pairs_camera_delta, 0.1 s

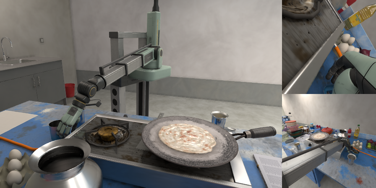R -347 192 876, -33 85 42, -26 34 -90, 41, tips 15 19 124, 21 75 125, 4 75 126, -13 76 122. Camera 496, 1 -95 -31

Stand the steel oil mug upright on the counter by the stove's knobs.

position x=+0 y=+0 z=+0 grip=-5 thumb thumb_x=+0 thumb_y=+5 thumb_z=+0 index index_x=+0 index_y=-4 index_z=+0 middle middle_x=+0 middle_y=-4 middle_z=+0 ring ring_x=+0 ring_y=-4 ring_z=+0
